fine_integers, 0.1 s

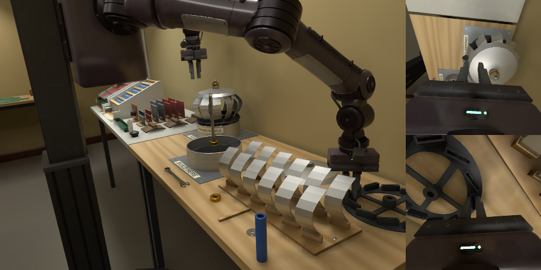R 529 -436 778, 0 1 -100, -76 65 0, 10. L 496 357 1049, 0 0 -100, 100 0 0, 22. Base. Camera -114 -897 1183, 42 86 -29, 88 -46 -8
52866,-43551,77830,-13131,28481,66,1020,49574,35702,104886,-22253,-22165,92,2153,0,0,0

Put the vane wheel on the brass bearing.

52845,-43546,77837,-13126,28480,59,17,49581,35686,104886,-22249,-22162,83,2153,8,-2,1
